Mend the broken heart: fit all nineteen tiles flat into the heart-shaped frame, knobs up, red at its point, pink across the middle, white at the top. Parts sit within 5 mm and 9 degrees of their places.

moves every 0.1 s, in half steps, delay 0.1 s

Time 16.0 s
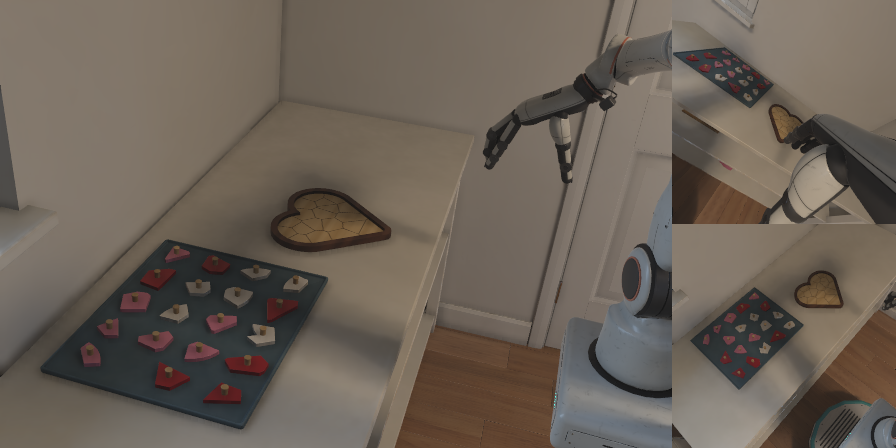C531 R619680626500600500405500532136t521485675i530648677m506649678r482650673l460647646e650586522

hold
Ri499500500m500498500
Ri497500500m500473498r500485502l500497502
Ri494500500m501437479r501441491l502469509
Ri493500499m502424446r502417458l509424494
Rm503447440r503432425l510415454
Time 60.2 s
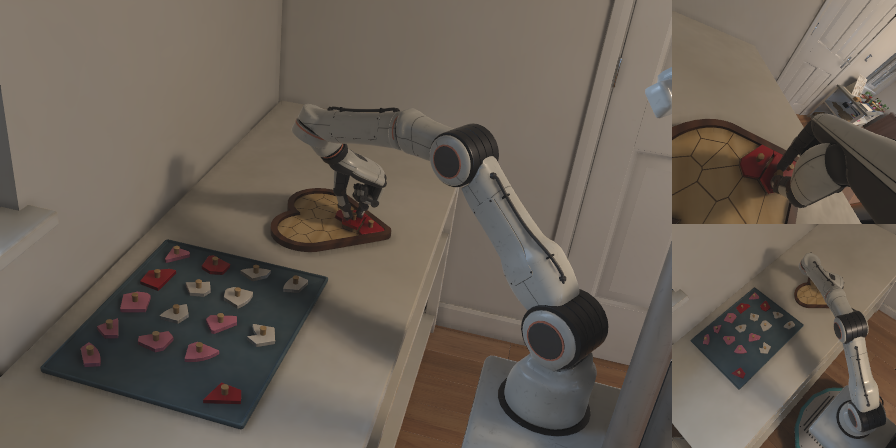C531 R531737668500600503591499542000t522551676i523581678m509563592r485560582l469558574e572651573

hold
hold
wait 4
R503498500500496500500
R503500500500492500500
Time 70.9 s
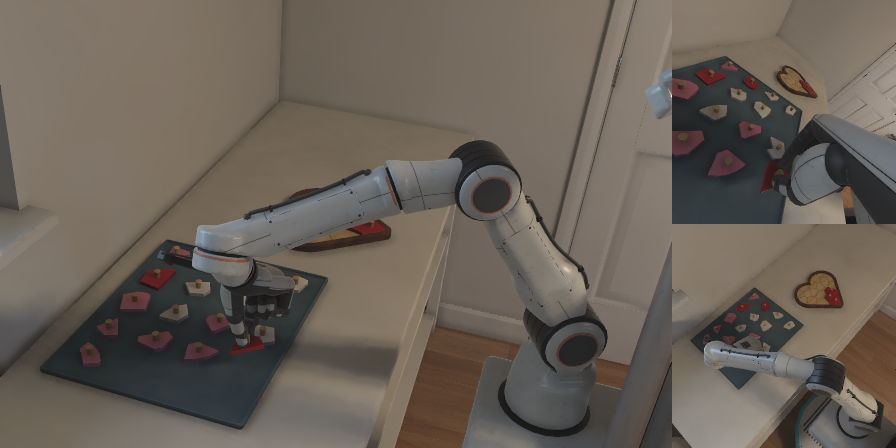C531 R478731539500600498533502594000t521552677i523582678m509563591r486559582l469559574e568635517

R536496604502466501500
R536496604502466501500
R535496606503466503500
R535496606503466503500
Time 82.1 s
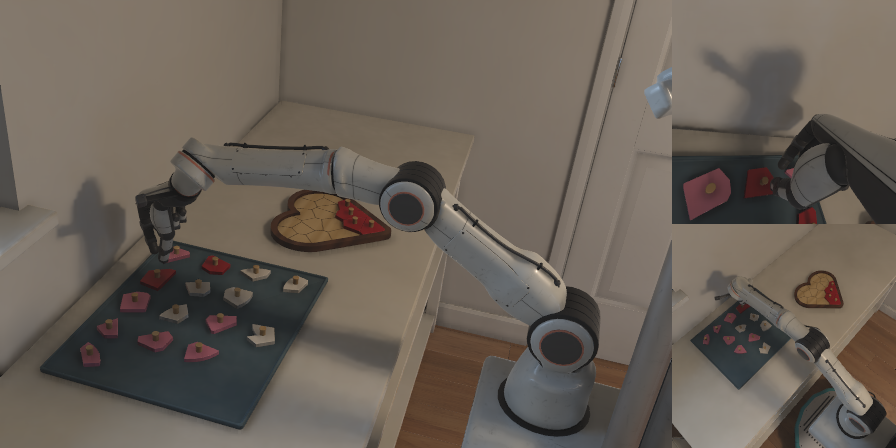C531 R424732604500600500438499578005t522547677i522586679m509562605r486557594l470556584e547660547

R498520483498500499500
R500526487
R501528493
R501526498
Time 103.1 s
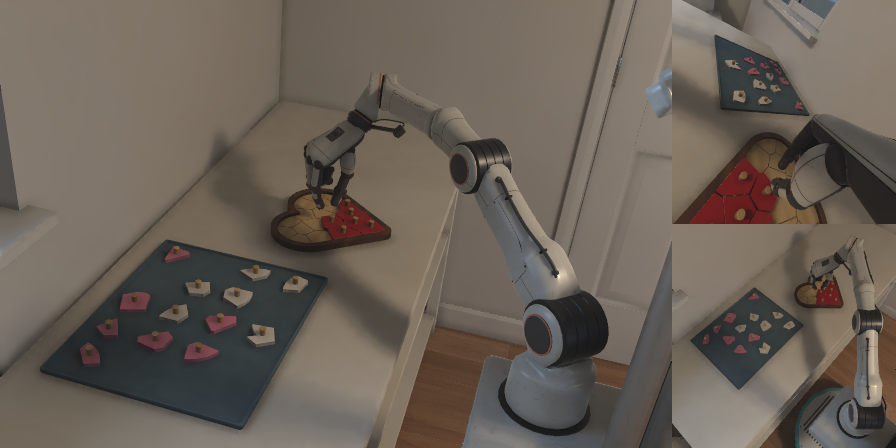C531 R513729665499600499412499453006t521547677i522586679m509561595r486558585l469558576e585666594

R418492423500512500500m500499505r500500503l501499503
R420496424502512501500r500500503l501500502
R421498423502512501500i500499500m499501503r500500503l501500502
R419498422502512501500i501499500m499501503r500500503l501500502
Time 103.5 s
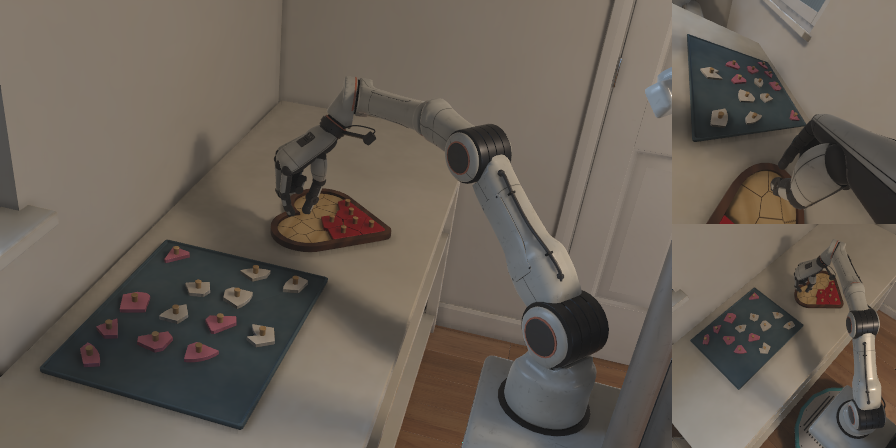C531 R495728649500600499408499461004t521547677i522587679m509559601r486558589l470555580e580654583

R418498423502512501500r500500503l501500503
R420496425502512501500m499501502r500500503
R418496423500514503500i500500499m500502502r500499502l500500502
R420498425500514503500
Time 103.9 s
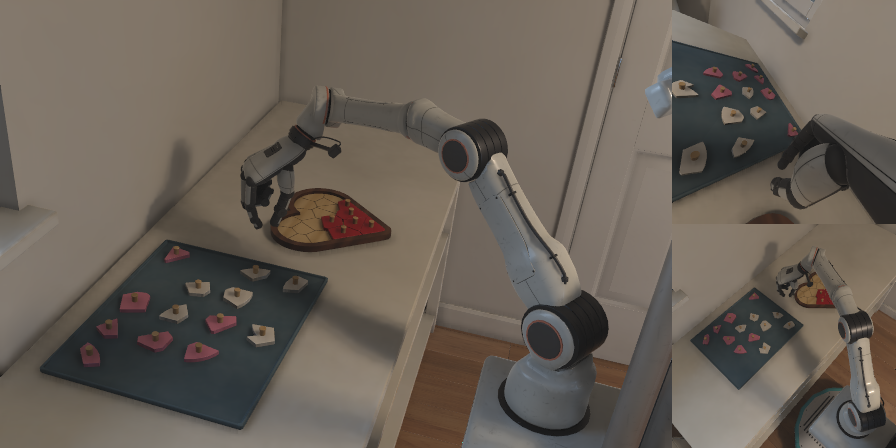C531 R477728633501600499405500469004t521547677i523586679m508561604r486558593l470555584e575648573

R420500425502512501500m500501501
R417500425502512501500
R420498425500512503500
R420498425500512503500
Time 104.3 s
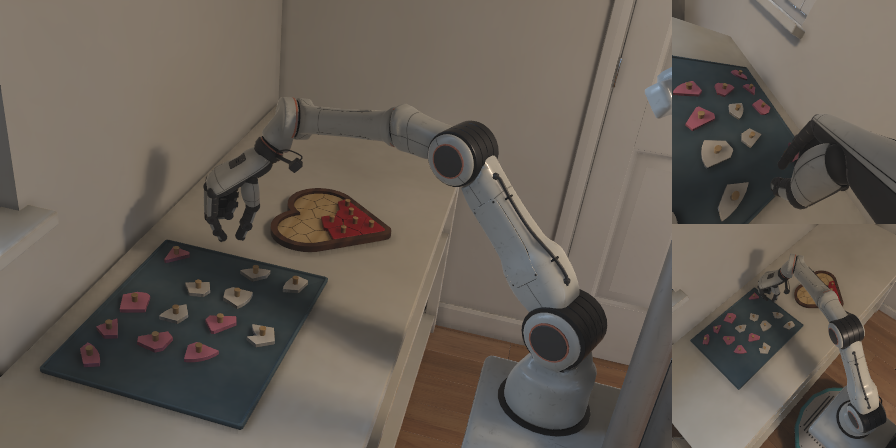C531 R461728618501600499403501478005t521547677i523586678m508562605r486557594l470555584e569647565

R418498426503512503500
R418498426503512503500
R420498425500512503500
R420500425500512503500i499500500
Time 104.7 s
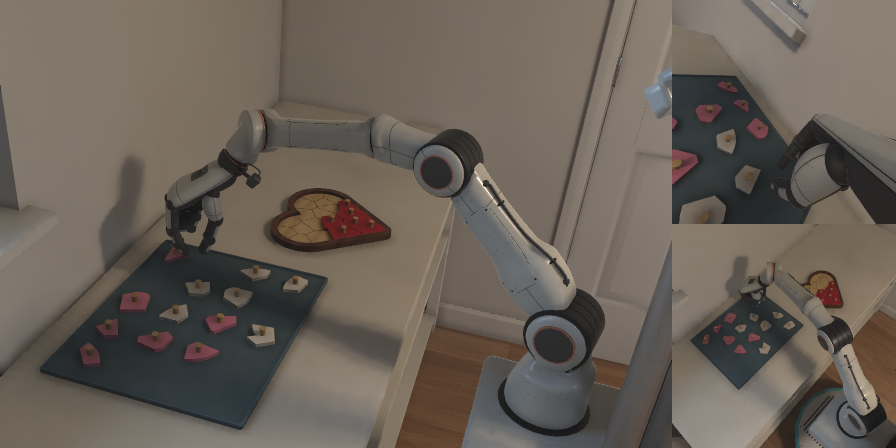C531 R441727600501600500401501488005t521547677i523586678m508562605r486557594l470555584e562648558

R418500426502512501500
R420500427502512501500
R429504435500510503500
R440510447500508503500
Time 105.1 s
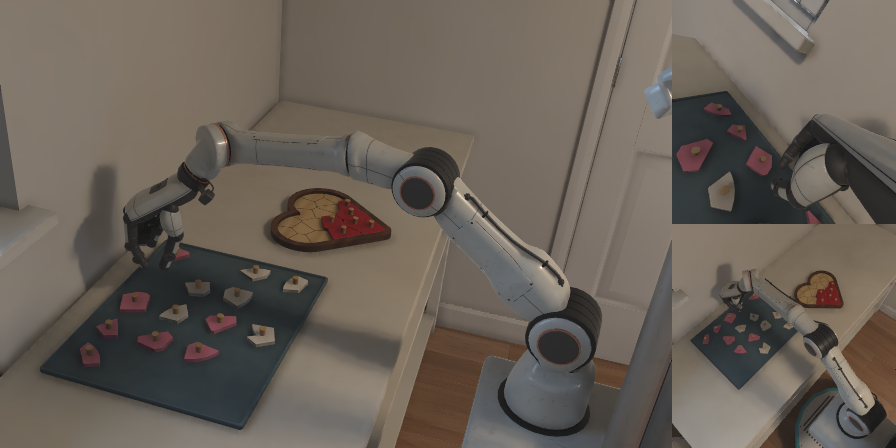C531 R424728584501600500400501497005t521547677i522586678m508562605r486557594l470555584e553655552

R462518467i501500500
R483520483500502503500
R495512496500502503500
hold
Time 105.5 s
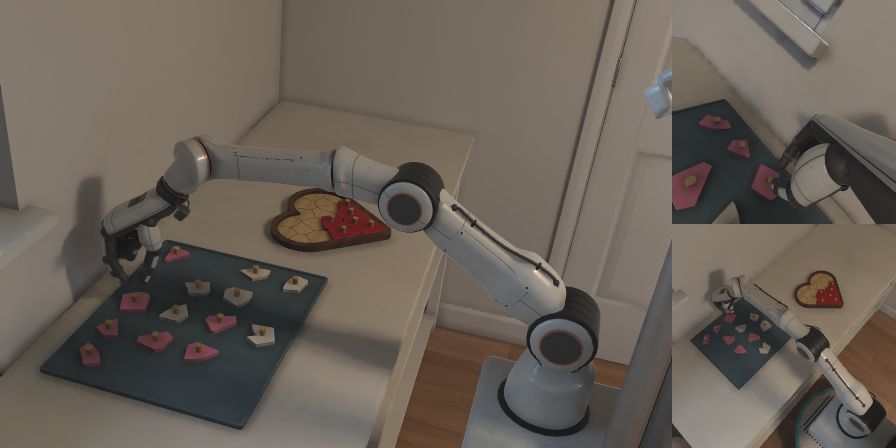C531 R416731577500600500400500500005t521547677i523586678m508562605r486557594l470555584e547661548

hold
Ri499500500
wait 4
R503498503
hold
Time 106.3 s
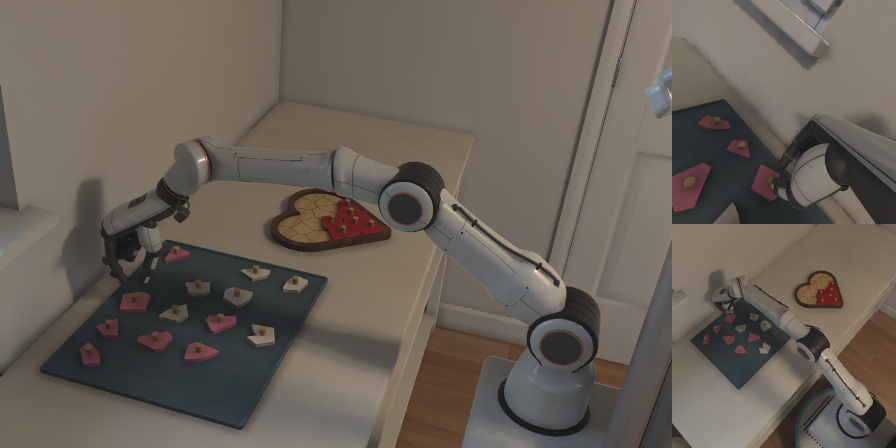C531 R416732577500600500400500500005t521547677i523586678m508562605r486557594l470555584e547661548

hold
hold
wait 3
R503512500
R503526500
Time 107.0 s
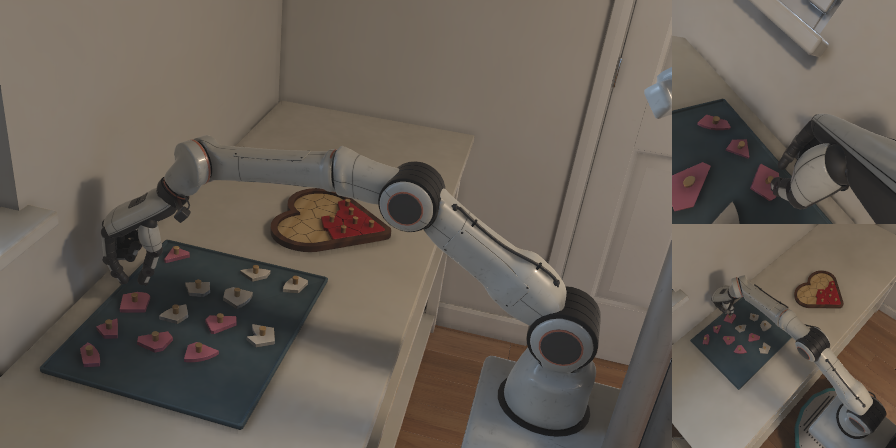C531 R416732578500600500400500500005t521547677i523586678m508562605r486557594l470555584e547661548

R503536500
R504534501
R503530500i501500500m499500500
R502522501
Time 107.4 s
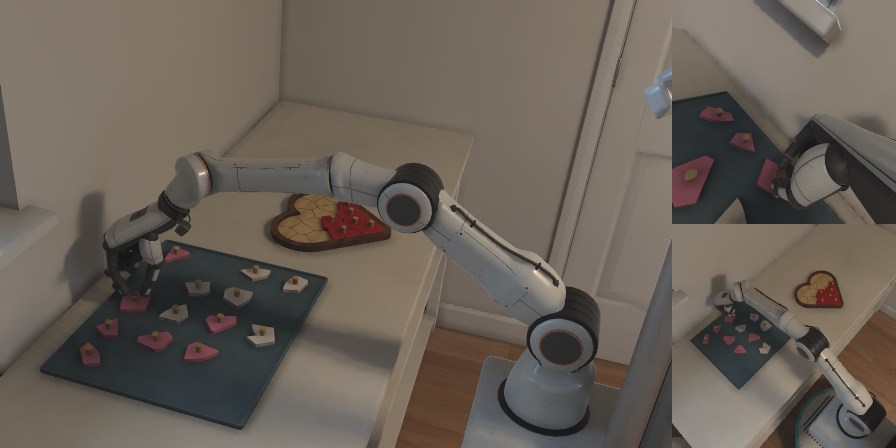C531 R417740578500600500400500500005t521547677i523586678m508562605r486557594l470555584e547662549

hold
R503502500
Rt500504499i500499500
Rt500506500i500497501
hold
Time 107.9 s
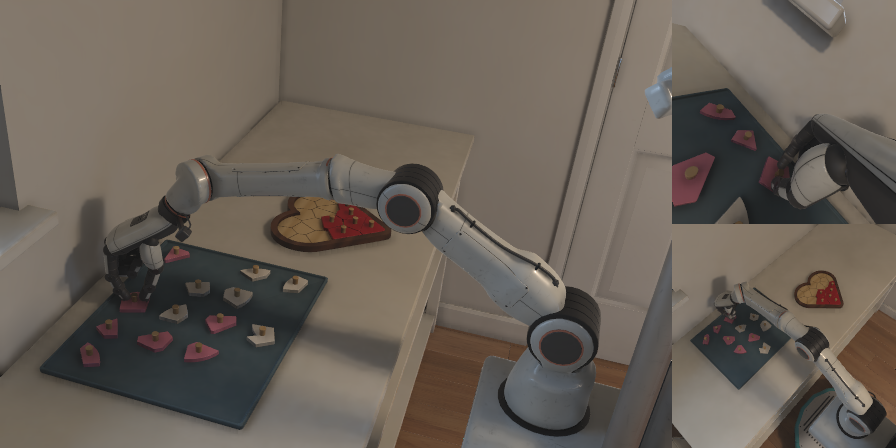C531 R417742578500600500400500500003t521549677i524585678m507562606r486557594l470555584e546662549

Rt500505500i499501500
Rt501503499i500497499
Rt501506497i501493497m501500496r500501496l501501497
R502500501t501505498i501492498r500500496l501501496
R503492500t501506498i500492498m501500495r500500496
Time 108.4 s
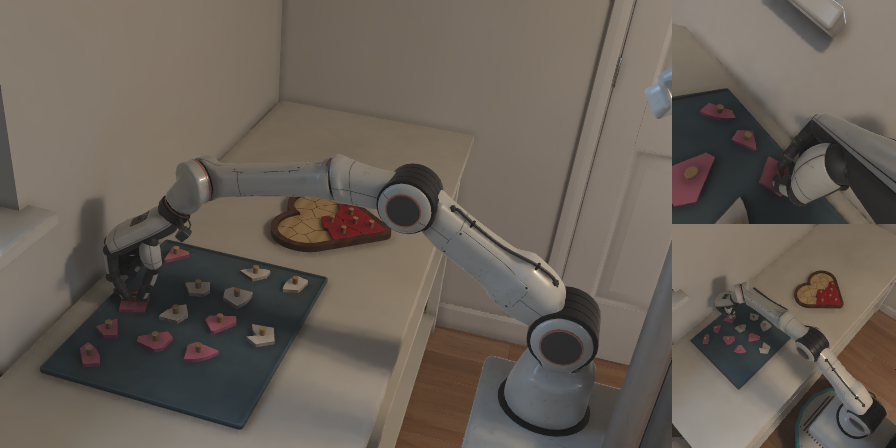C531 R416742578500600500400500500000t521552676i524583678m508562603r486558591l470556582e546662549

R503480500m501500496r500500496l501501496
R503460500i500495499m501500496r500500496
R502446501t500504499i500496499m500500496r500501496l500501497
R503452500m500500496
